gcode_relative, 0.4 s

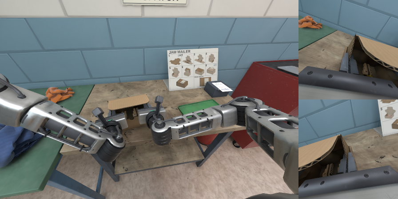R 490 -92 106, 96 4 -26, 2 -100 -5, 2. L 479 75 106, 96 10 -27, 12 -99 5, 2. Base. Head -13 39. Camera 122 -20 448, 75 -18 -63, -23 -97 0

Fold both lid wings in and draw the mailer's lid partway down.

T1 G91 G1 X-0.1 Y0.8 Z0.3 A-0.1 B-0.1 C-0.3 S0.0
T2 G91 G1 X-29.3 Y2.9 Z9.8 A-0.9 B0.9 C-0.4 S15.5
